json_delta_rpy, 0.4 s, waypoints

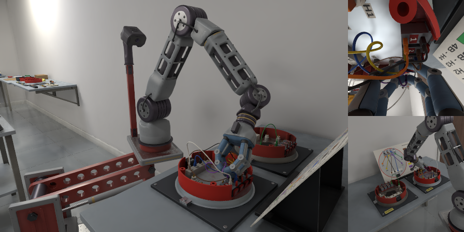R 372 -539 82, -61 -35 -71, 42 -90 8, 0, tips 19 -9 145, 18 6 144, -18 7 146, -18 -8 146. Base. Camera 23 -1037 414, 34 90 -27, 93 -36 -2

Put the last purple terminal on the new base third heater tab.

{"arm": {"position": {"x": 0.9, "y": -2.5, "z": -2.8}, "rotation": {"roll": 4.3, "pitch": 1.8, "yaw": 0.1}, "thumb": {"thumb_x": 0.0, "thumb_y": 29.5, "thumb_z": -19.0}, "index": {"index_x": 0.0, "index_y": -37.5, "index_z": -28.0}, "middle": {"middle_x": 0.0, "middle_y": -41.5, "middle_z": -32.0}, "ring": {"ring_x": 0.0, "ring_y": 42.5, "ring_z": -33.0}}}
